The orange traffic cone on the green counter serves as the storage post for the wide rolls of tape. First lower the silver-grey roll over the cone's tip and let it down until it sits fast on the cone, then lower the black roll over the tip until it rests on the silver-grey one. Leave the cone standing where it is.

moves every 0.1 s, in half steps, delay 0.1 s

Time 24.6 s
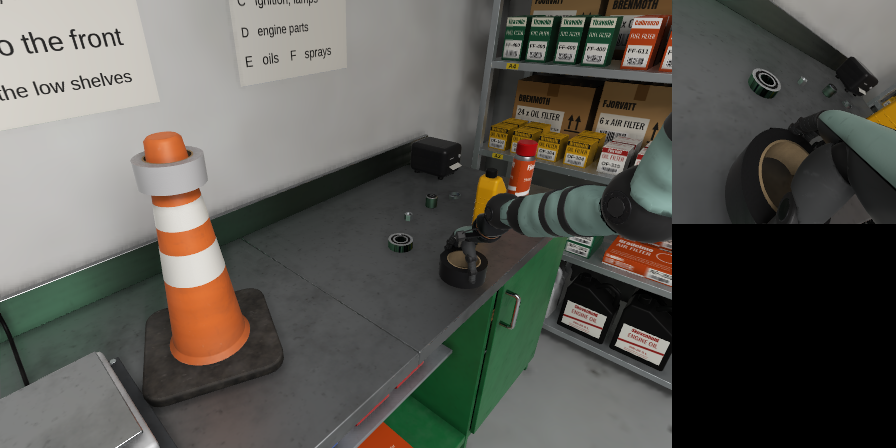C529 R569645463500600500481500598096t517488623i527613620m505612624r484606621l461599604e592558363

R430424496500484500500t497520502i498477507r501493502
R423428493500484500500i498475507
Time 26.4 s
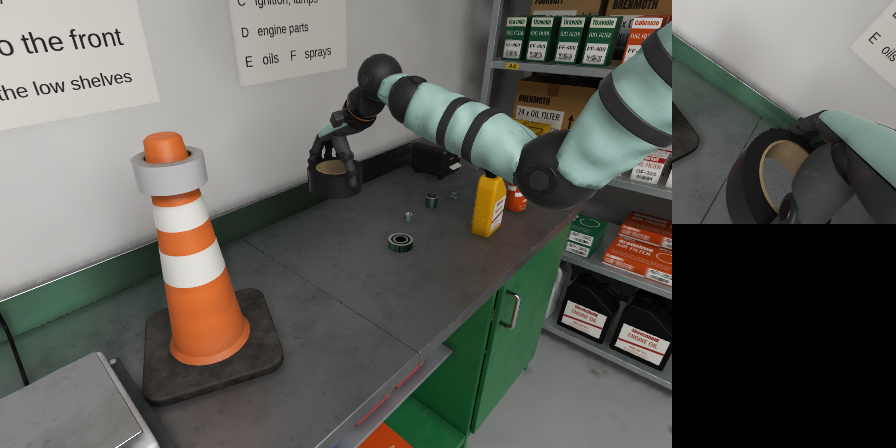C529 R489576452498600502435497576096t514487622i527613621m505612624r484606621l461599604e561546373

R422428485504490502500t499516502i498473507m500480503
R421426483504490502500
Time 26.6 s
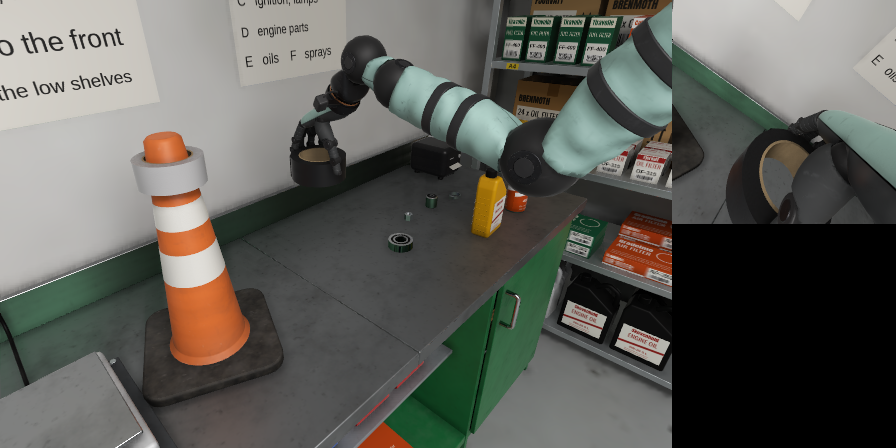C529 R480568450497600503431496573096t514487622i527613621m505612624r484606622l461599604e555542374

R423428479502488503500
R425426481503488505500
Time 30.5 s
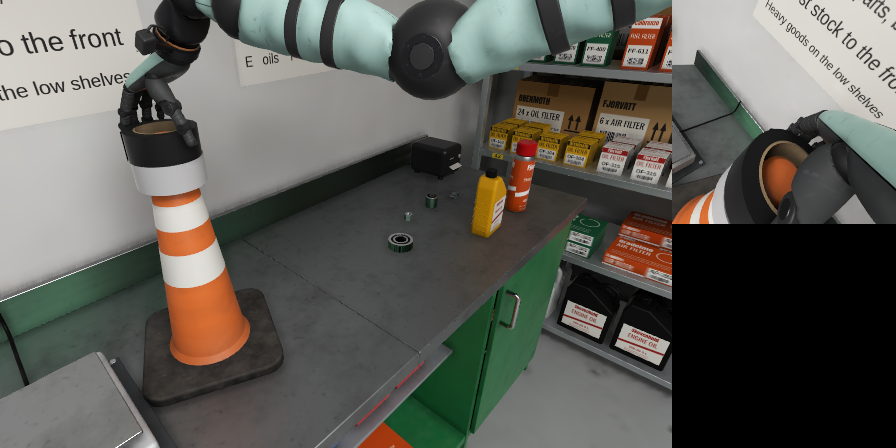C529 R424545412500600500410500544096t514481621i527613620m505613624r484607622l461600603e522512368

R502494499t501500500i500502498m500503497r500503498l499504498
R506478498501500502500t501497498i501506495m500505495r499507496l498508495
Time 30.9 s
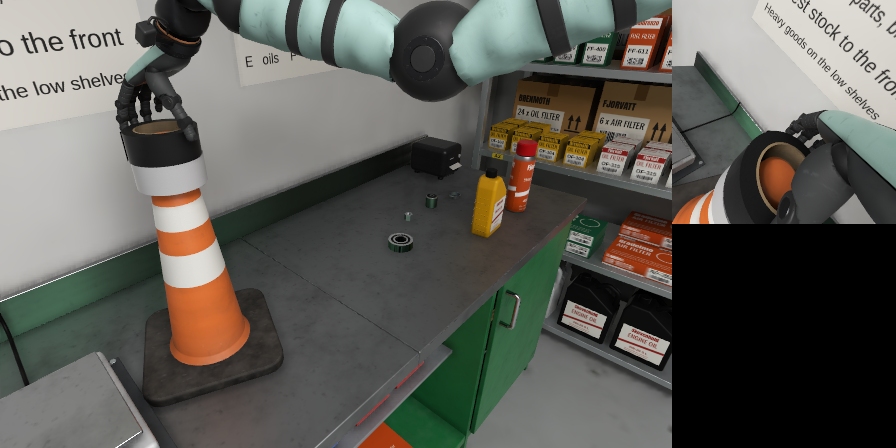C529 R425540412497600502410497544096t515478619i528619615m505618618r483613618l459609598e524514367

R538468484512502521500t500491495i501511491m500508493r499511492l498511490
R549470479513500527500t500493494i501508493m500507494r499508494l498509490
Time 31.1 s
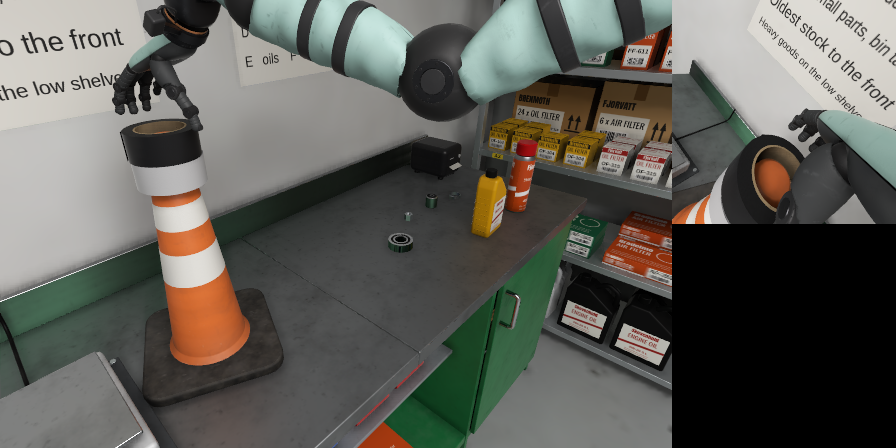C529 R429536410489599506411487544096t515473616i528627610m505623614r483618614l457617592e528522365

R560470474514500529500i501504496m500504496r499508495l499505494
R570468472516502531500i500501500m500501500r500503498l500502498
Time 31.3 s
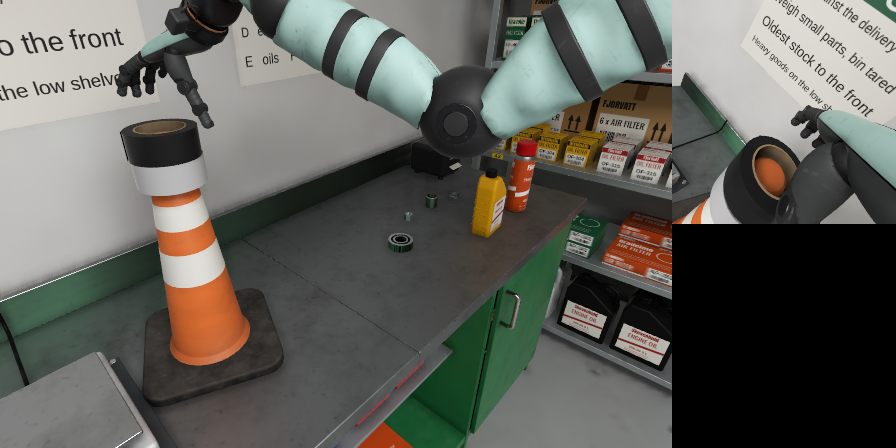C529 R435533408478597512414475543096t516472614i529631606m505627611r482624610l456621586e535532362

R575466464514500532500i500498502m500498502l500499502
R571468469513500527500
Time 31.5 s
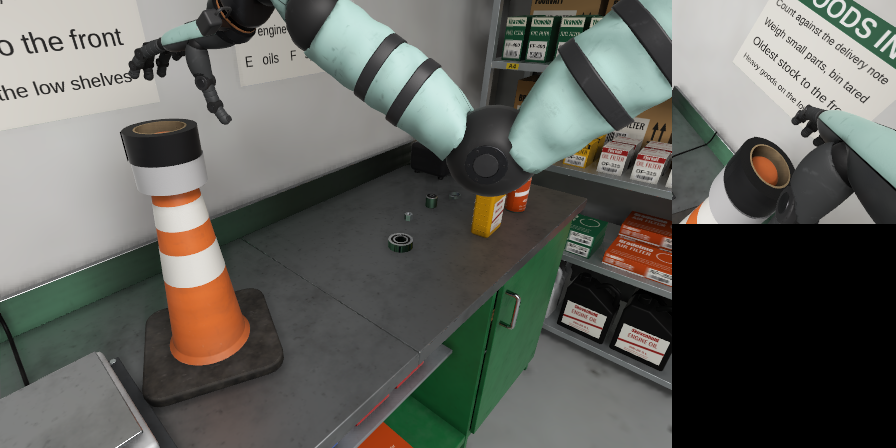C529 R443529404466592517418462542096t515469611i529630607m505626612r482625609l456621587e543542358

R560472474512500521500i500497502l501498503
R542478479508500516500i500497502
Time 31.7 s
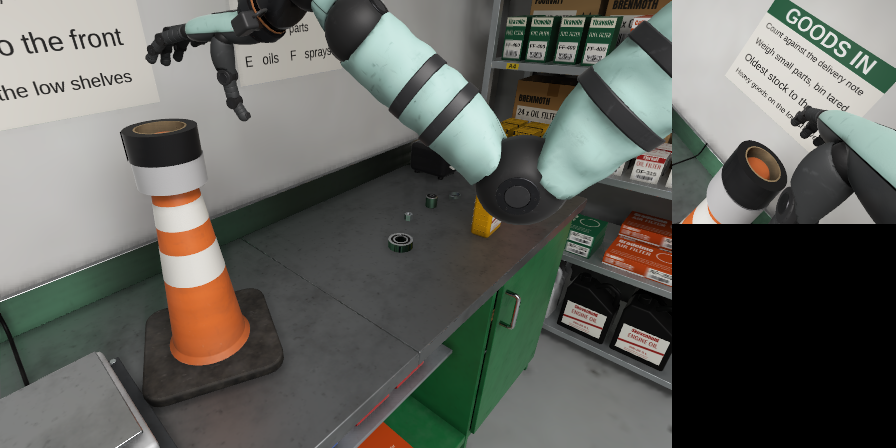C529 R449525401458588522421453540096t515469611i529629608m505625613r482625609l456620588e550547355

R528486488505500511500i500497503
R513492491502500506500i500497503
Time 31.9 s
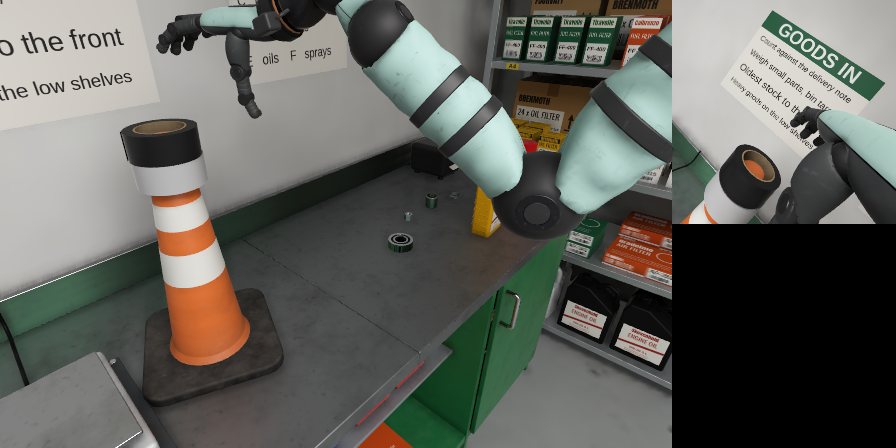C529 R453523400454586524424448539096t515469611i528627609m505625613r482625609l456619589e553549353

hold
R500498500
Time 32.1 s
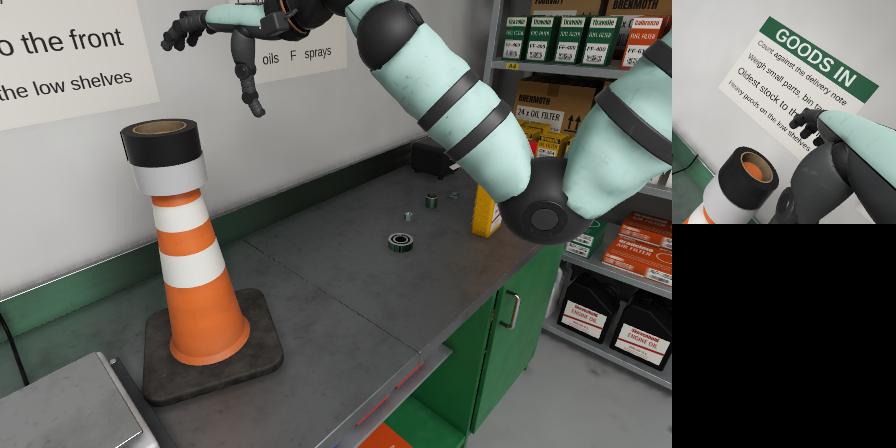C529 R453523400453585524424448539096t515469611i528625611m505625613r482625609l456619589e554550353

hold
R500500500
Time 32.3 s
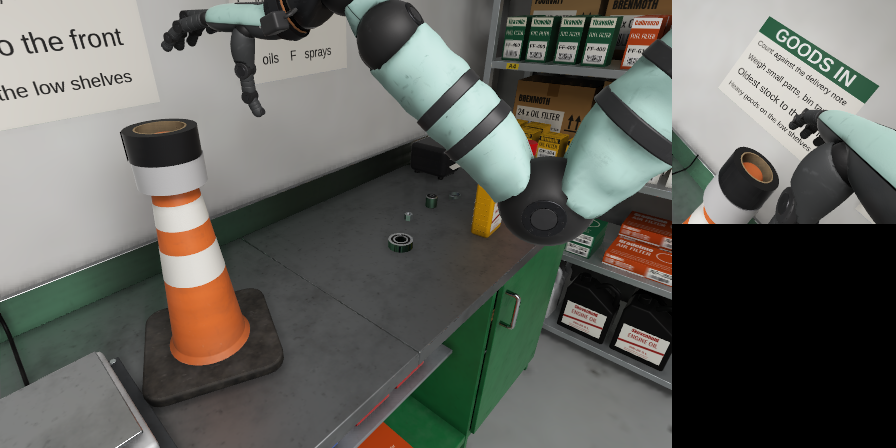C529 R453523400453585524424448539096t515469611i528625611m505625613r482625609l456619589e553550353

hold
hold
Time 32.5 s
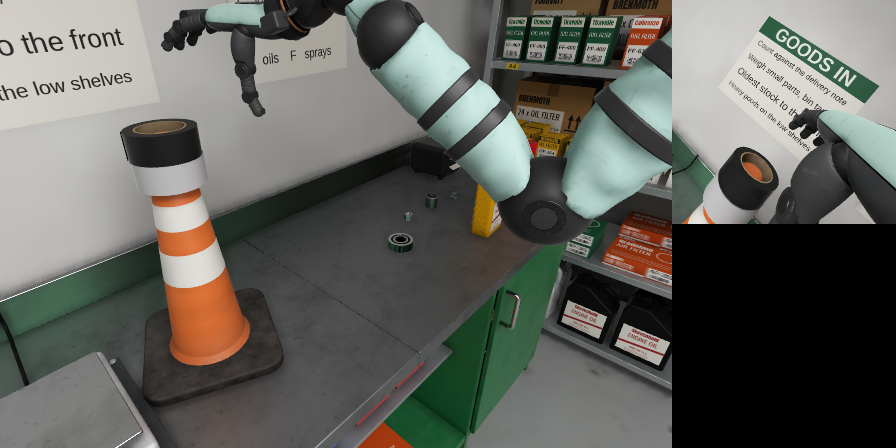C529 R453523400453585524424448539096t515469611i528625611m505625613r482625609l456619589e553550353

hold
hold
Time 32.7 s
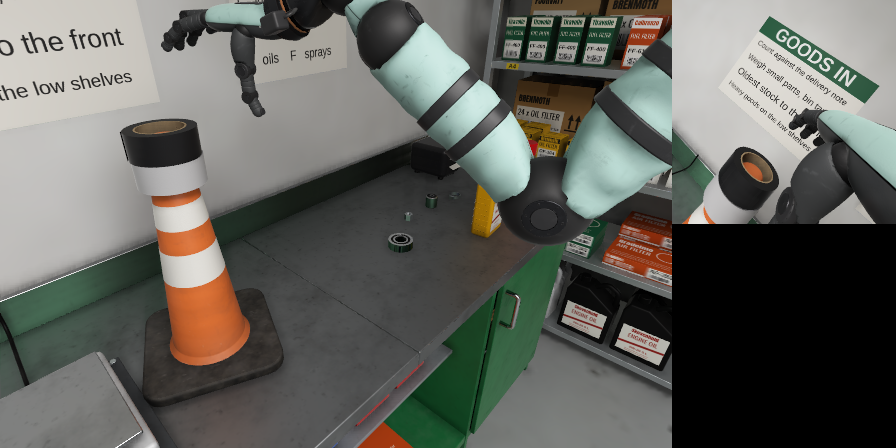C529 R453523400453585524424448539096t515469611i528625611m505625613r482625609l456619589e553550353

hold
hold
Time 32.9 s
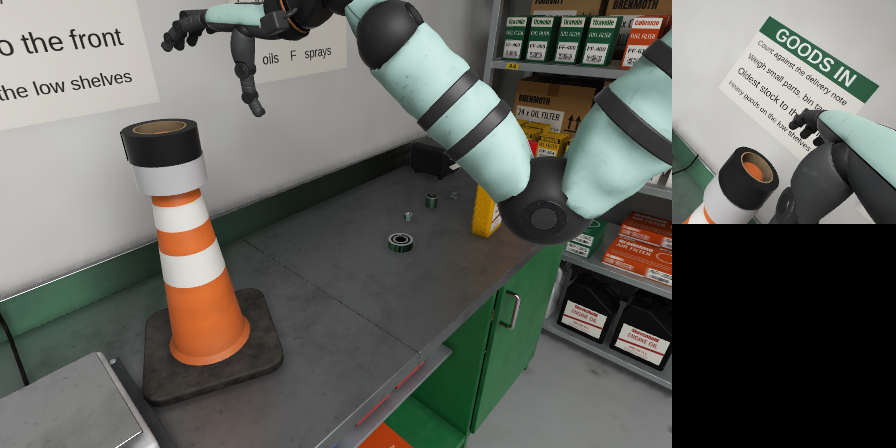C529 R453523400453585524424448539096t515469611i528625611m505625613r482625609l456619589e553550353

hold
hold
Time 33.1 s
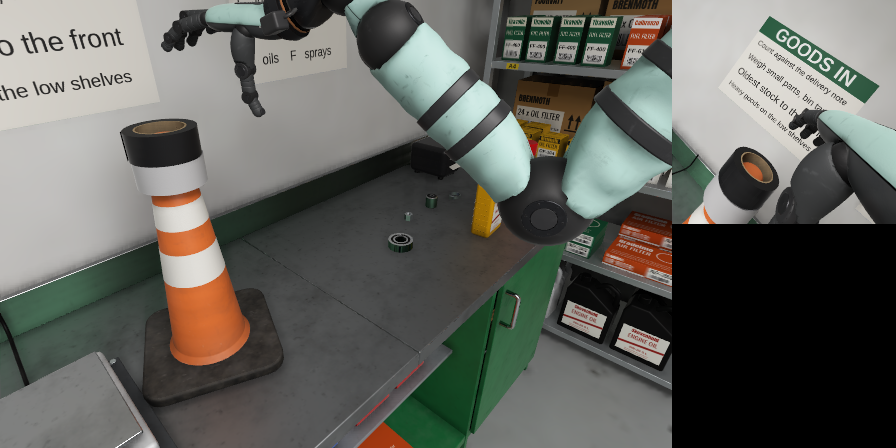C529 R453523400453585524424448539096t515469611i528625611m505625613r482625609l456619589e553550353

done
